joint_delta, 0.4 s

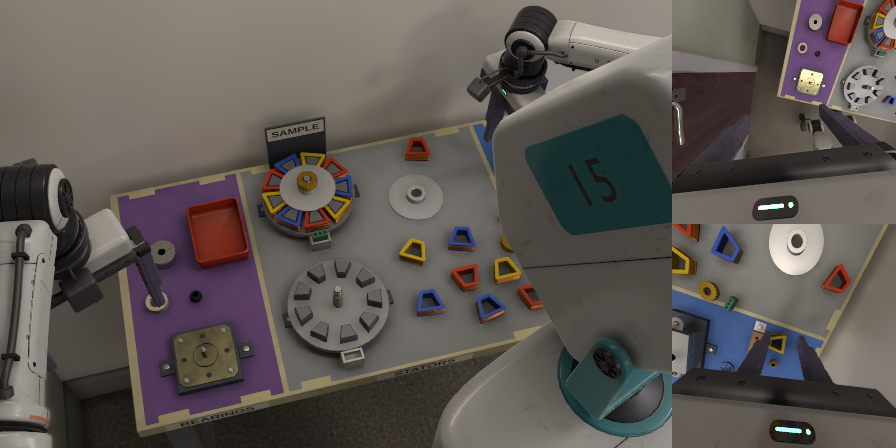R joints 83 53 -93 80 -93 80 -52, 525 -355 48, 0 0 -100, 98 -17 0, 49. L joints 126 53 -113 87 111 -98 31, 480 340 284, 0 0 -100, 0 -100 0, 128. Torso joints 379. Camera -10 344 1140, 44 -30 -85, -57 -82 -1

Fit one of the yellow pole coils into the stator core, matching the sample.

R497537501529500500509500
